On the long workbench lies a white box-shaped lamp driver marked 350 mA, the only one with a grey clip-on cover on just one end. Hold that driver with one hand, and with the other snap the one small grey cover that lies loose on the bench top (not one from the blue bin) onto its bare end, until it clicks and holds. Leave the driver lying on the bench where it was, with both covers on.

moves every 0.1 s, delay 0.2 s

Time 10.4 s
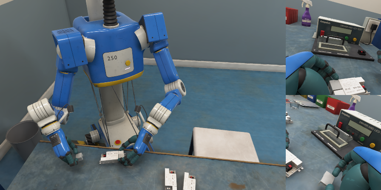C537 R437667367535593513533500406011t518527607i518562608m506545564e392678442 L479671374421560492490500600036t515479624i522429626m504428626e543667477

R513494503499458500500e472467467
R513496503500458500500e478464465
R514496504500459500500e487463464
R514497504500459500500e492461464
R515497505500459499500e497457462
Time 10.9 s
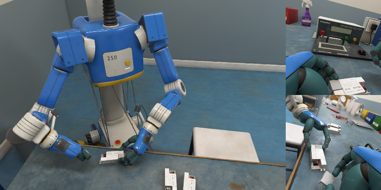C537 R443664369517593533589500454011t518527607i518562608m506545564e381664426 L479671374421560492490500600036t515479624i522429626m504429626e543666477

R514498505500459499500e503455462
R514498505500459500500e512457464
R513498505500459500500e520458466
R514498506500459500500e526460469
R514499506500460500500e531464473
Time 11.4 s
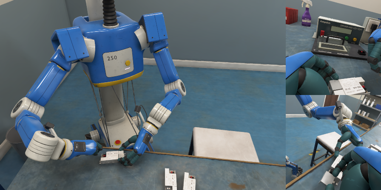C537 R449664371490593536596500526011t518527607i518562608m506545564e381643407 L479671374421560492490500600036t515479624i521429626m504429626e543667477

R514500507499459500500e534466476
R514501507499458499500e537467479
R513501507500459500500e537469484
R512501508500460500500e536469487
R510502507499463500500e533473490
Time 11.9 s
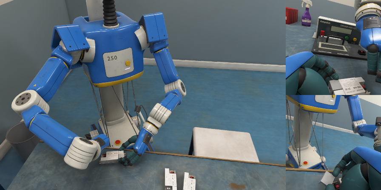C537 R455665373469593520553499585011t518527607i518562608m506545564e397624394 L479671374421560492490500600036t516479624i521429626m504429626e543667477

R509503506499466500500e530475493
R507503505500472500500e524480496
R505502504500479500500e517485498
R502500503500489500500e509493499
hold
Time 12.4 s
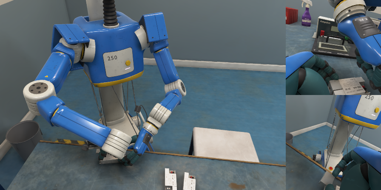C537 R459667375463593499497499600011t518527607i518562608m506545564e412610389 L479671374420560492490500600036t516479624i522429626m504429626e543666477

hold
hold
Rt498502499i501495497m500500499
R501499502498500497500
R503499502496499491500e489490500
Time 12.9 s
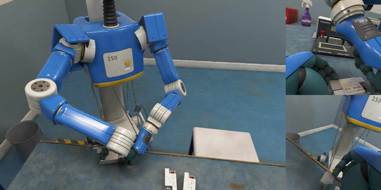C537 R460667375463593497490499600011t518527607i518562608m506545564e414608389 L479671374421560492490500600036t516479624i522429626m504429626e543667477

R504499502495499487500
R504498502495499486500e482490501
R503501502497499489500
R502503501
R501504501500500498500
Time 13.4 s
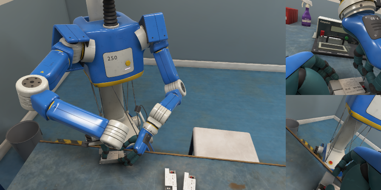C537 R462667375480597490490508599011t517527607i518562608m506545563e408604389 L479671374421560492490500600036t516480624i522429626m504429626e543667477

hold
hold
hold
R500500502493502501500 Lt500493499i499505499m500504498
R501502503487503502500
R501503503489502501500
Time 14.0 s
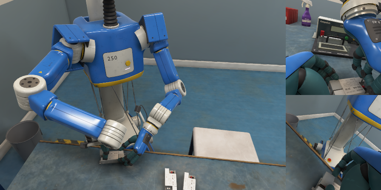C537 R462669375483598490490509599011t517527607i518562608m506545563e405604389 L479671374421560492490500600036t516479624i522429626m504429626e543667477

R501504501
R501505500
R501505501
hold
hold
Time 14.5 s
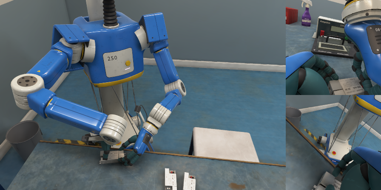C537 R462671375481596478492521597011t517527607i518562608m506545563e404604390 L478671374420560492490500600036t515480624i521429625m504429625e543667477

hold
Rt500501499i500498499
Rt500499500i500499500
Rt500498500i500502500
Rt500495500i500505500
Rt499494500i499509500m500499503
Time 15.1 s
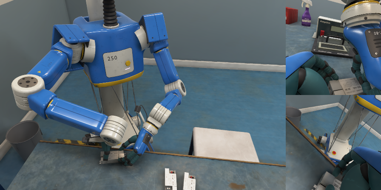C537 R463672375482596478492521597011t517527607i518562608m506545563e404604390 L479671374420560492490500600036t515480624i521430625m504429625e543667477

Rt500498500i499507500m500499506
Rm500499507
Rt501501499m500500506
Rm500500505
Rt500500499
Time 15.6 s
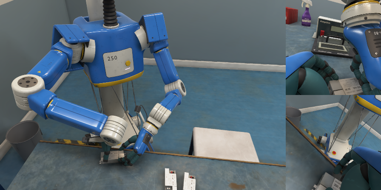C537 R463672375482596478492521597019t516523607i517570608m506544569e404604390 L479671374420560492490500600036t515480624i521430625m504429625e543667477

R500498501m500500502
hold
R500496501
R501495501
R501495501
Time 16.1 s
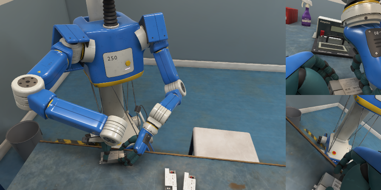C537 R462672375481596478492521597019t517523606i517571608m506544574e404604390 L479671374420560492490500600036t515480624i521430625m504429625e543667477

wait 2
R500498501
hold
R500498500
R499497494
R497495488
R496495485
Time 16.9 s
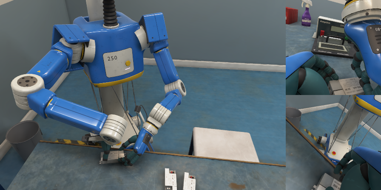C537 R462671375481596478492521597019t517523606i517571608m506544574e404604390 L479671374420560492490500600036t515480624i521429625m504429625e543667477

R496496486
R498500492
R499503497
R500504500
R500503501
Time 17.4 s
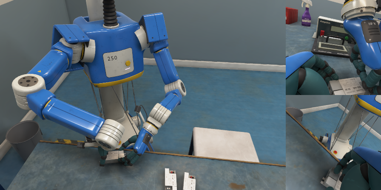C537 R461670368482596478492521598019t517523606i517571608m506544574e405604389 L478671374420560492490500600036t515480624i521430625m504429625e543667477

hold
hold
R499500500i499501501
R498499500
R497499500
R496498500
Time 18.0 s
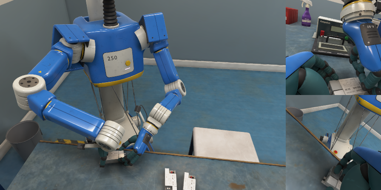C537 R461671368482596478492520598019t517523606i517570607m506544574e405604389 L479671374420560492490500600036t515480624i521429625m504429625e543667477

R497493501i499501501
R498488501e498493500
R498482501e499490500
R498481501i500499499e500489500
R499487501e500495500
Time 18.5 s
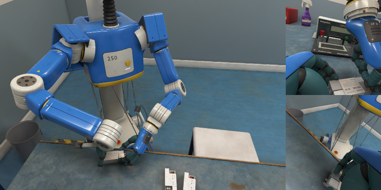C537 R459669368482596478492521598019t517523606i517571608m506544574e403603390 L479671374420560492490500600036t515480624i521430625m504429625e543667477

R500494501
hold
hold
hold
R500493502t499494500i499506500 Lt500496500i500502500m500501500
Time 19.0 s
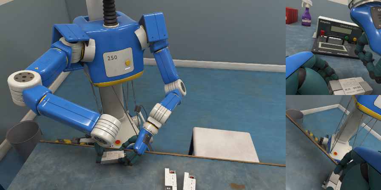C537 R459664368481596478492521597019t517523606i517570607m506544574e402600390 L479671374421560492490500600036t515480624i521430625m504429625e543666477

R499486503 Lt499500500i500501500m500501500
R497480505t500495500 Lt500502500i500498500m500498500
R496477507 L501497502t500504500i500496500m500496500
R494476508 L504487503t500510500i500487500m500489500
R494476510 L509474506t500510500i500487500m500488500
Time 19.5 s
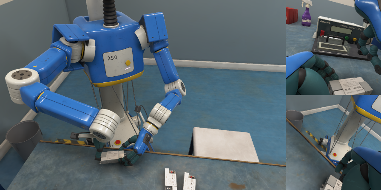C537 R458659369482596478492521597027t516518606i516576607m506544574e401598390 L479671374420560492490500600039t515482625i521428626m504428625e543666477

R493477510 L517464512t500507500i500491500m500491500
R493478511e493488503 L522460518t500502500
R493479510 L525462522
R494481509 L524467522
R495484508 L519474518
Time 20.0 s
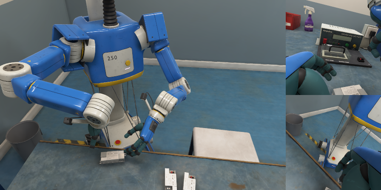C537 R454647373482596478492521597028t516517606i516576607m506544574e396593392 L486656379421560492490500599061t515491625i521416626m504416625e549664478

R496488506 L514480513
R498493503 L507487508
R500497501
R501498501
hold
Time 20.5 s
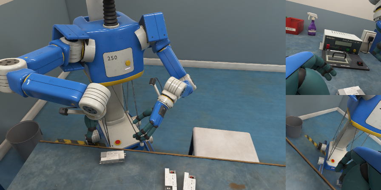C537 R452642376482596478492521597028t516517606i516576607m506544574e393589393 L493646386421560492490500599060t515491625i521416626m504416625e556661481

hold
L501499501
hold
hold
hold
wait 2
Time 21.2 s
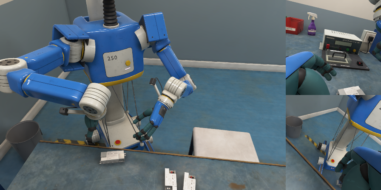C537 R452642376481596478492521597028t516517606i516576607m506544574e393589393 L493646386420560492490500600060t515491625i521416626m504416625e556661481

hold
hold
hold
hold
hold
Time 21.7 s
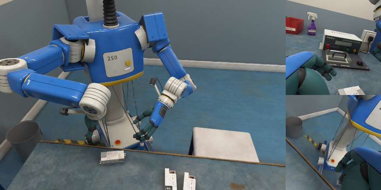C537 R452642376481596478492521597028t516517606i516576607m506544574e393589393 L493646386421560492490500600060t515491625i521416626m504416625e556661481

done
